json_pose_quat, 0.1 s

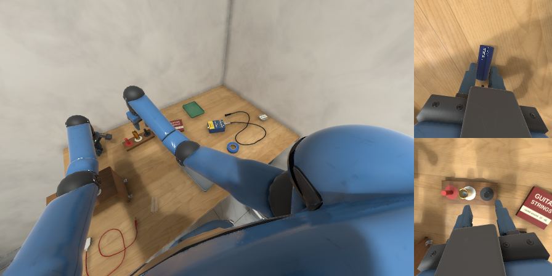R 724 43 909, 31 15 -94, 44 -90 0, 46. L 747 314 798, 11 20 -97, 89 -45 0, 27. Base. Camera 99 -34 1437, 56 -28 -78, -45 -89 0
{"right": {"position": [0.724, 0.043, 0.909], "rotation": [0.038, -0.959, -0.220, -0.172], "gripper": 0.046}, "left": {"position": [0.747, 0.314, 0.798], "rotation": [0.058, -0.846, -0.521, -0.098], "gripper": 0.027}, "base": [0.000, 0.000, 0.000]}

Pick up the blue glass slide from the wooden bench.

{"left": {"position": [0.746, 0.314, 0.799], "gripper": 0.000}}
